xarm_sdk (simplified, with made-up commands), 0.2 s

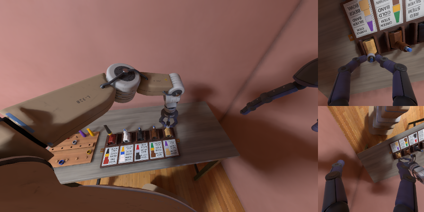R 345 -195 448, 0 0 -100, 0 100 0, 126, tips 0 -74 146, 0 74 147. L 465 103 104, 0 0 -100, -22 97 0, 18, tips 0 18 146, 0 -17 146. Base. Head 20 45. Camera 93 27 651, 66 24 -71, 34 -94 0
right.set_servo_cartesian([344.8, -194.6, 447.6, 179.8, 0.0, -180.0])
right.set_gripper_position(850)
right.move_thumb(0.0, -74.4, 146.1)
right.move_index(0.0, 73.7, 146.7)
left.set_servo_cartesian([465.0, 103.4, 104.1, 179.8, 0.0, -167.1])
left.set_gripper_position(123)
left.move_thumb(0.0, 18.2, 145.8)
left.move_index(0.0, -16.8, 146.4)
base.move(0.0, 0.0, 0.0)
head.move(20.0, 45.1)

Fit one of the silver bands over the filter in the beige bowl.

right.set_servo_cartesian([344.8, -194.8, 447.6, 179.8, 0.0, -180.0])
right.move_index(0.0, 73.6, 146.8)
left.set_servo_cartesian([465.2, 103.2, 101.0, 179.9, 0.1, -167.1])
left.set_gripper_position(22)
left.move_thumb(0.0, 14.0, 144.6)
left.move_index(0.0, -11.3, 144.5)
base.move(0.1, 0.0, 0.0)
